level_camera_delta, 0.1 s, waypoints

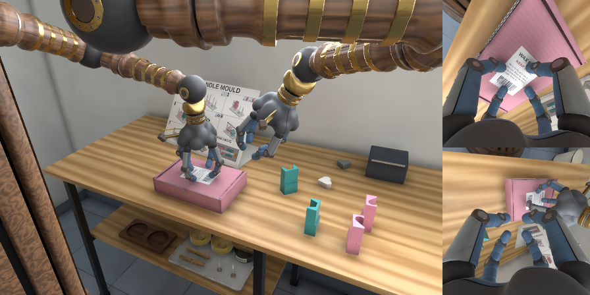R 75 421 794, -43 87 25, -18 -35 92, 42, tips 0 -31 179, 31 0 179, 1 31 179, -31 0 179. L -91 554 889, 1 100 2, -86 0 51, 64, tips 0 41 177, 43 0 178, 1 -42 177, -43 -1 178. Base. Camera 1425, -2 47 88, 100 4 0

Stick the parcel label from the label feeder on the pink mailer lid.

R499501500500500500501t500501499i500500500m500501500r500500500 L498504500500499500558t500530498i528500498m500469498r472501498 B500501500
